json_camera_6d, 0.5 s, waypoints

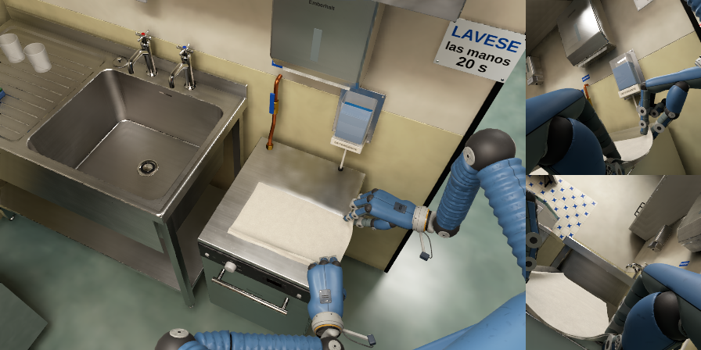R 320 157 1532, -59 25 77, -69 -65 -32, 0, tips 27 63 199, 31 87 201, 11 69 114, -18 65 101. L 229 307 1417, 16 -13 98, 16 98 10, 0, tips 28 -61 197, 30 -87 199, 11 -72 101, -19 -69 90. Camera 1335, 2 -60 -80
{"right": {"position": [0.320, 0.157, 1.532], "rotation": [-0.418, 0.721, -0.553, -0.692, -0.647, -0.320], "gripper": 0.000, "thumb": [0.027, 0.063, 0.199], "index": [0.031, 0.087, 0.201], "middle": [0.011, 0.069, 0.114], "ring": [-0.018, 0.065, 0.101]}, "left": {"position": [0.229, 0.307, 1.417], "rotation": [0.976, -0.136, -0.172, 0.155, 0.983, 0.102], "gripper": 0.000, "thumb": [0.028, -0.061, 0.197], "index": [0.030, -0.087, 0.199], "middle": [0.011, -0.072, 0.101], "ring": [-0.019, -0.069, 0.090]}}

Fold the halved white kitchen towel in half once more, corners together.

{"right": {"position": [0.307, 0.142, 1.522], "rotation": [-0.418, 0.718, -0.557, -0.703, -0.643, -0.302], "gripper": 0.000, "thumb": [0.028, 0.087, 0.190], "index": [0.035, 0.060, 0.191], "middle": [0.011, 0.069, 0.104], "ring": [-0.018, 0.066, 0.092]}, "left": {"position": [0.214, 0.292, 1.408], "rotation": [0.949, -0.208, -0.236, 0.230, 0.971, 0.069], "gripper": 0.000, "thumb": [0.027, -0.066, 0.195], "index": [0.031, -0.083, 0.197], "middle": [0.011, -0.072, 0.101], "ring": [-0.019, -0.068, 0.090]}}
